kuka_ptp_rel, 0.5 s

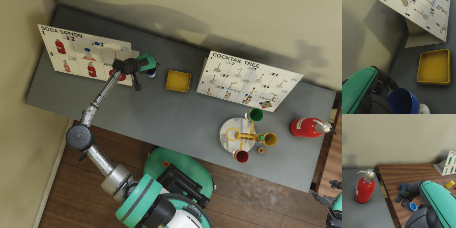R joints 144 72 -108 113 86 -87 67, 461 -300 452, 8 16 -98, 90 -43 1, 58, tips 15 11 124, 24 83 125, 6 84 125, -10 40 66, -21 39 59. L joints 72 88 -82 81 117 -47 -44, 469 520 141, 0 0 -100, -91 42 0, 34, tips 15 -12 125, 15 -79 125, 6 -44 64, -10 -41 58, -21 -41 52. Torso joints 320. Base. Camera 293 271 1414, 5 3 -100, 61 -79 1

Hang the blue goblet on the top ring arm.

R: PTP_REL {A1 -0.03, A2 -0.14, A3 -0.01, A4 -0.05, A5 0.01, A6 0.01, A7 0.07}
R: GRIP(58.0)
L: PTP_REL {A1 5.63, A2 3.71, A3 8.92, A4 16.00, A5 -11.71, A6 -9.67, A7 20.78}
L: GRIP(19.5)
L: SET_middle({middle_x 0.0, middle_y -0.5, middle_z -1.0})
L: SET_ring({ring_x -0.3, ring_y -1.2, ring_z -0.9})
L: SET_little({little_x -0.2, little_y -0.7, little_z -1.2})
